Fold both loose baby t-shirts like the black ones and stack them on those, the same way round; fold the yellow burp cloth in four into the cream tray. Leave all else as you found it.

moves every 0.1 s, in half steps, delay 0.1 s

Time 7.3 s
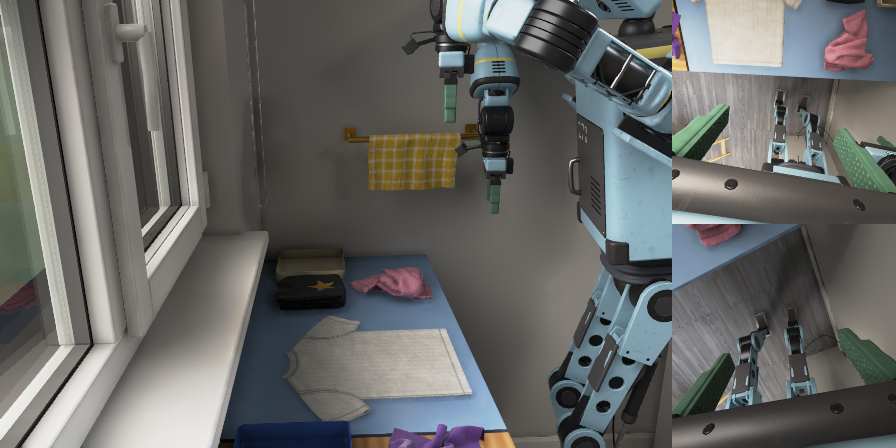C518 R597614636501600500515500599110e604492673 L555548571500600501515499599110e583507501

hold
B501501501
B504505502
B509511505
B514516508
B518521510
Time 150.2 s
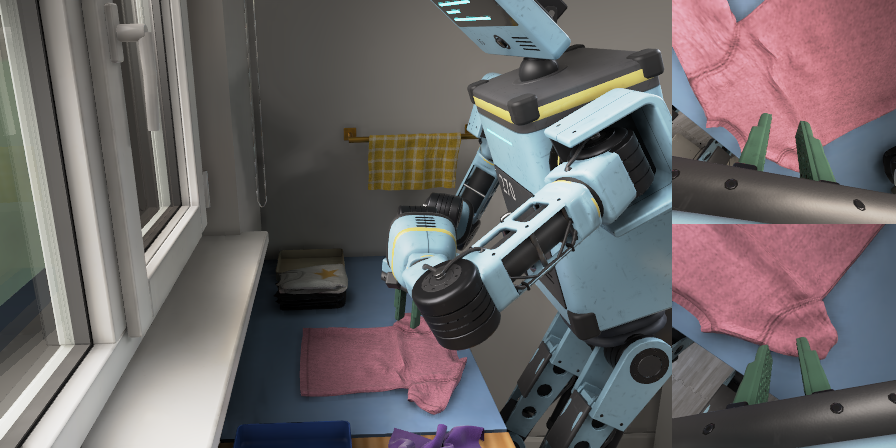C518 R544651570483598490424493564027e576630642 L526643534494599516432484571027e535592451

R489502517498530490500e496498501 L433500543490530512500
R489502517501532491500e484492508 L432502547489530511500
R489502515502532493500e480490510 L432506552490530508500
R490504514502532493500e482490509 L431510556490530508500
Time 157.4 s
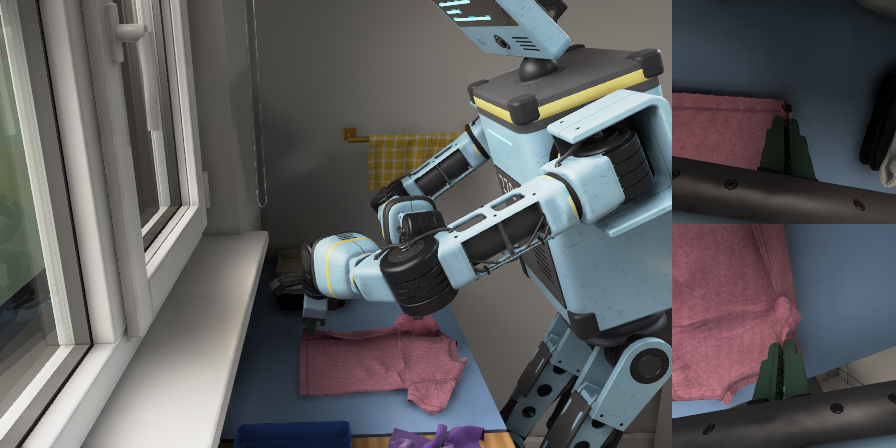C518 R539650550499596529497471596004e531605611 L480659554483590539503461592003e529593468

R502524461520502501500e494486427 L501508487515504501500
R502530465520502503500e496482429 L499510487517504500500
R502538471522504500500e500482432 L501514491517502500500
R500538478522504502500e504482437 L500512494515502501500
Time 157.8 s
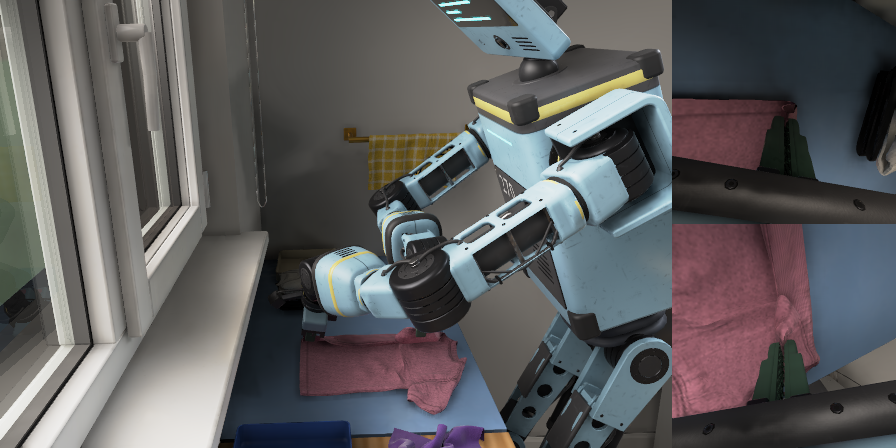C518 R539656542500590544499456590004e530601594 L480661551483585551506450586003e532596463

R499534487518502502500e507490450 L500514496513502499500
R500526494513500501500e506494466 L499510498511502500500
R500514500e504496483 L500506500
R500504500
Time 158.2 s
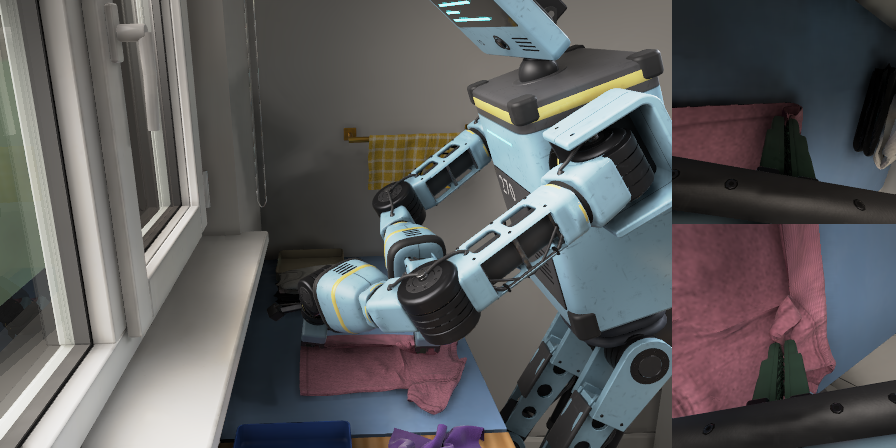C518 R539662540499585553500447585004e532599586 L480663550484581557507443582003e534599461

hold
hold
hold
hold
R499498496 L500500496
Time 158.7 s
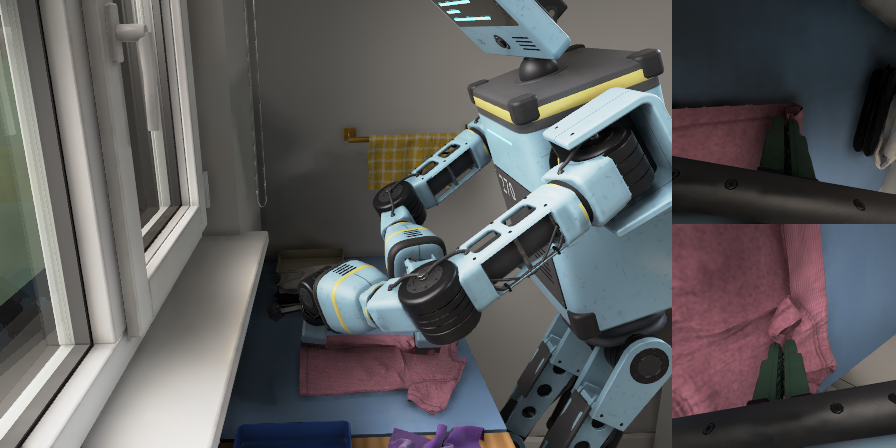C518 R539662540499585553500447585004e532599586 L480663550484581557507443582003e535599461

R498498490e497488486 L501498491
R499498487e495482482 L500498489
R499498487e496484484 L498498490
R498498488e496486484 L501498491
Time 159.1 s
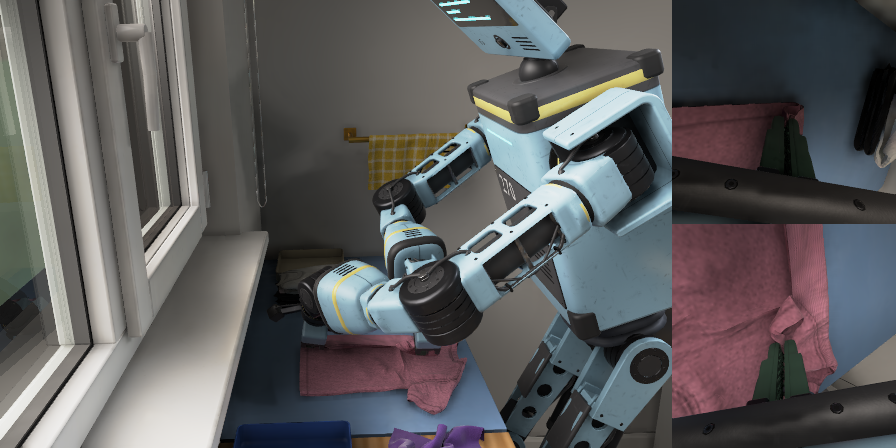C518 R539662538499585553500447585004e531596583 L480663549484581557507444582003e535599459

R498498490e497486486 L502498493
L500498496
R501498497
L500502500
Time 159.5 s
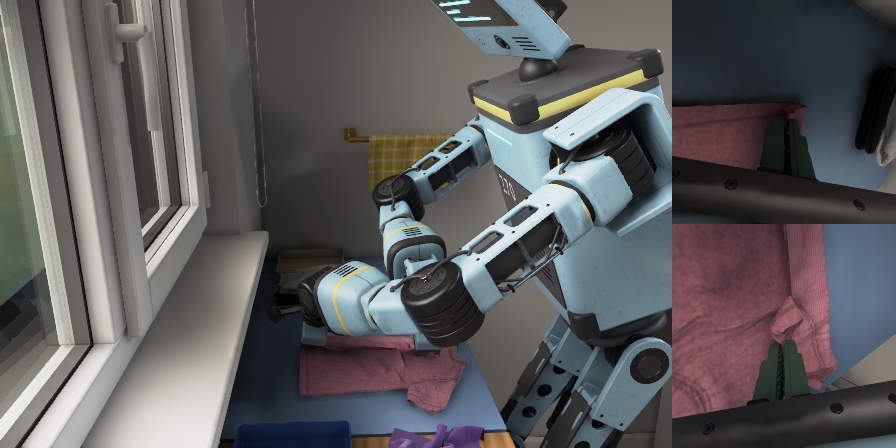C518 R538661537499585553500447585004e531594581 L480662547484581557507443582003e535598458

R500500500
L499500498
R500502500 L500500494
R499504498500500500514e497490493 L500500489500500500515
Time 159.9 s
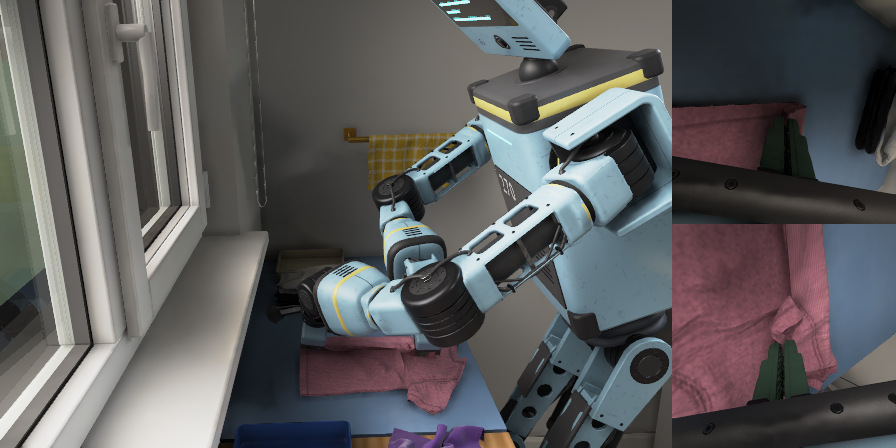C518 R539661537499585553500447585004e531594581 L480662547484581557507444582003e535598458

L501500491
R499500498
hold
hold
hold
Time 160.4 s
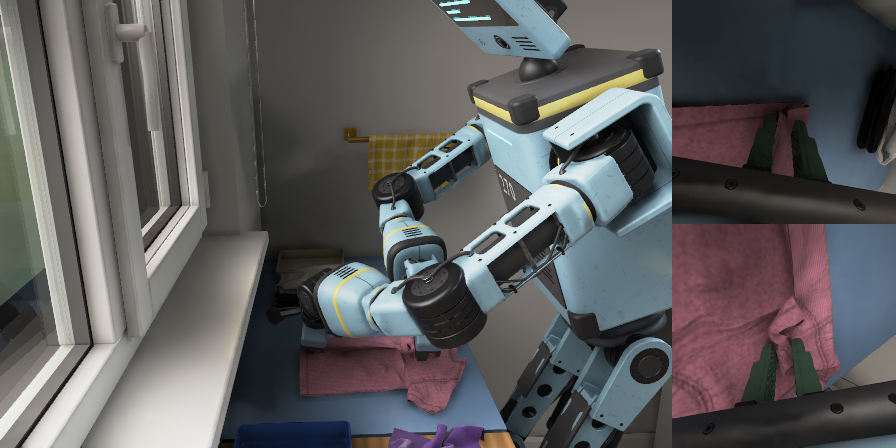C518 R539662536499585553500447585018e530593581 L480662546484581557507443582018e536598457

R500498489494502500500 L500500489
R500496478485502501500 L500498477
R501492474478500504500 L500492461497500499500
R500484477470498505505 L503484445493498498505
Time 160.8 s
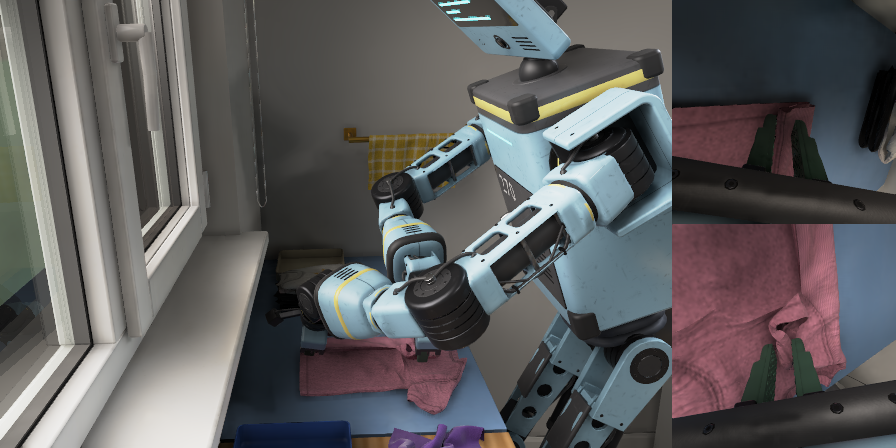C518 R539661532498590544501456590018e530593582 L480662541484581556507444583018e537597453

R497470486469498508500 L507462435488498496500
R493458494470500511500 L513448429485500495500
R492462497473498513500 L518452425482504498500
R491472499478498510503 L526468422482508503503
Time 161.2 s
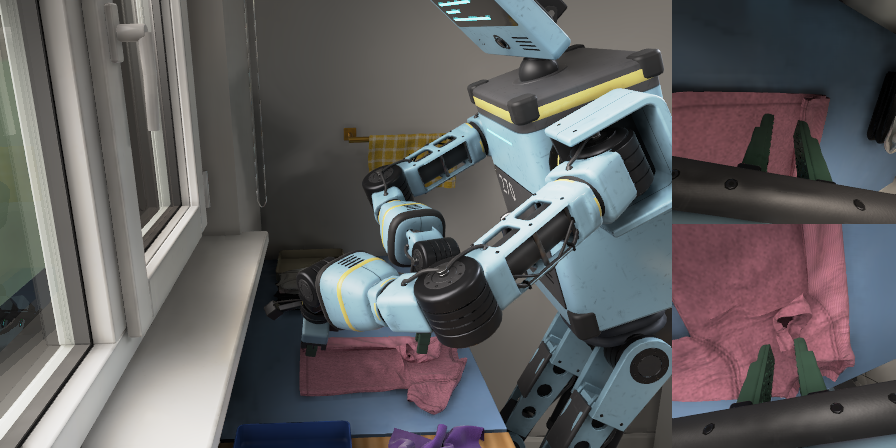C518 R538653530491597522503478597023e525590592 L483652525486587547506453588023e539589441

R485480499483498511500e485482529 L536480420482512505500
R481484501485498510500 L547486416483516506500
R478486504487498511500 L559488418483518506500
R475488503487496511500 L567490423483518506500
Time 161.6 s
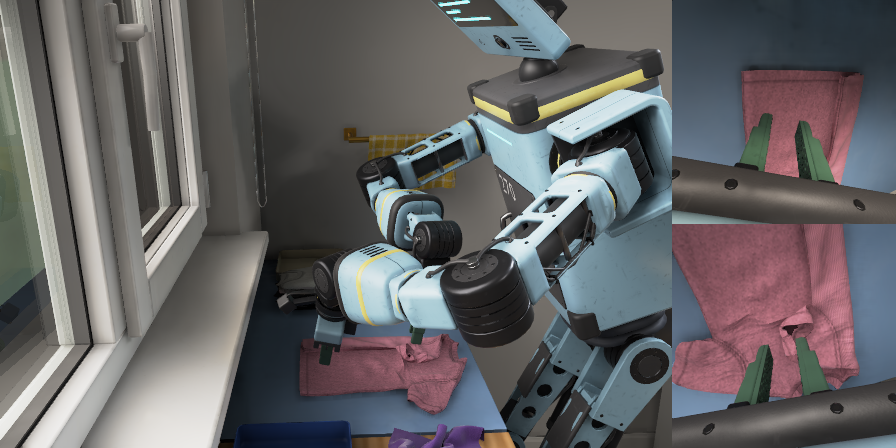C518 R534649531482598510503490599026e522586599 L494648507486592537518466592026e547583428

R471492502485496512500 L568492436483518506500
R464494501485498512503 L566496449483518506503
R456498497490498512500 L564500467486520508500
R446502493494496513500 L561502481486520508500
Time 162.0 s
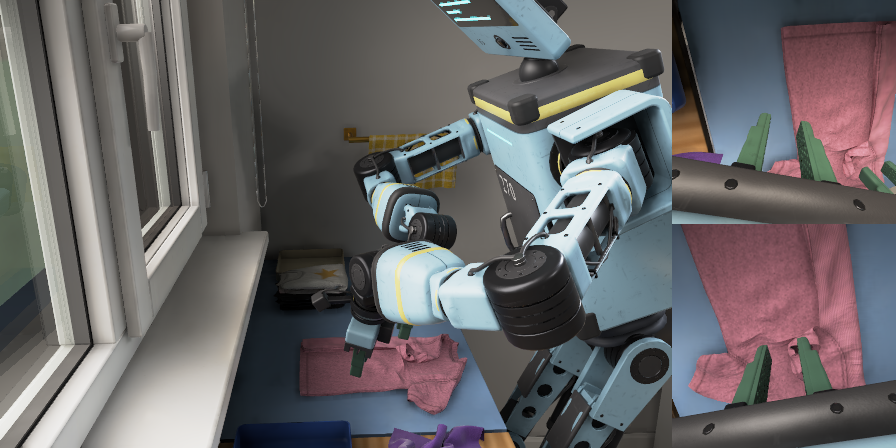C518 R526648531473596500501500600029e521585604 L509647496485595528533478592029e557578418

R431504481497496514500e495486493 L563506487486520508500
R417506472498498516500e495484482 L566510492488520509500
R407508465498498518500e498490473 L564514493488520509500
R403510460498496518500e502494465 L560514494488520509500
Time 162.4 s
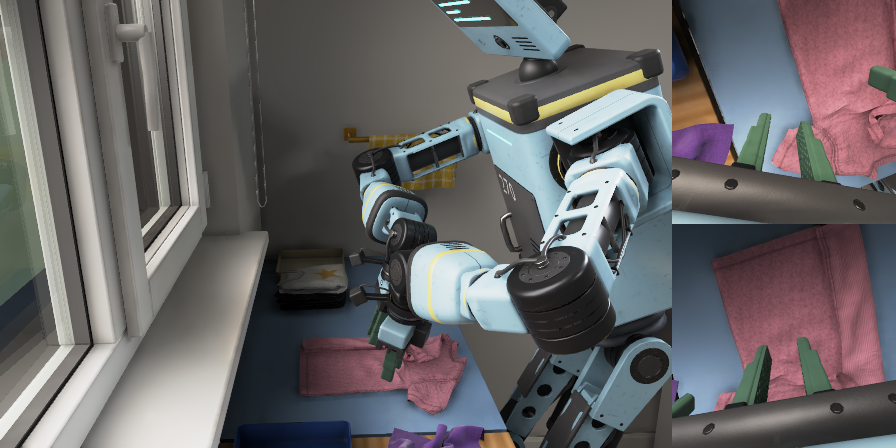C518 R508649525462592497498502600029e520582601 L523649494482596520548490587029e563578414

R408512456499496515500e506498459 L552516497488520509500
R416514455499498513500e510502453 L542518499488520509500
R430522450501500508500e516508440 L535524502493514505500
R440526448e524510429 L526526505498508501500
